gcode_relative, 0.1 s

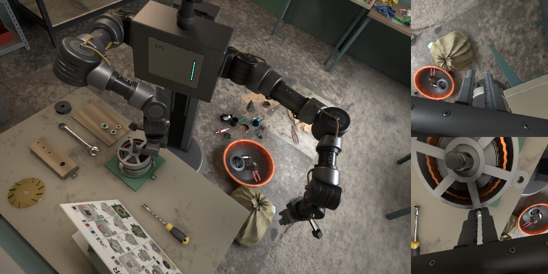R 407 35 120, 0 0 -100, -98 -18 0, 9. L 479 617 75, 1 -1 -100, 52 -86 1, 17. Base. Camera 858 215 973, -58 -1 -81, -27 95 18

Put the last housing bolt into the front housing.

T1 G91 G1 X0.0 Y0.0 Z4.0 A0.0 B0.0 C0.0 S19.8
T2 G91 G1 X4.9 Y-14.9 Z-0.2 A0.0 B0.0 C1.4 S21.5
